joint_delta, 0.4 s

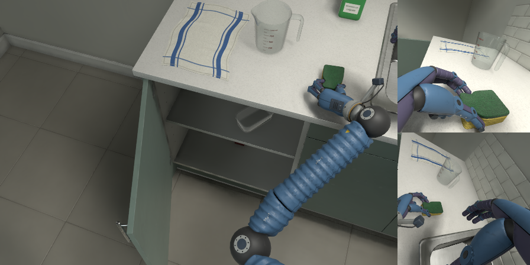R joints 137 42 -72 91 -98 101 -133, 774 -242 633, 0 0 -100, 100 0 0, 116, tips 15 -27 139, 23 111 142, 6 111 142, -11 111 137. L joints 99 10 -60 96 14 -97 132, 914 -143 410, 68 -51 -53, -60 -80 0, 51, tips 15 -7 144, 24 -72 142, 6 -73 142, -9 -32 69. Torso joints 91. Camera 307 515 1449, 51 -17 -84, -40 -91 -6

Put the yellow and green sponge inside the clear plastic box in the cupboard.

L504502507506505492495460t501473501i499516496m500517497r500499495
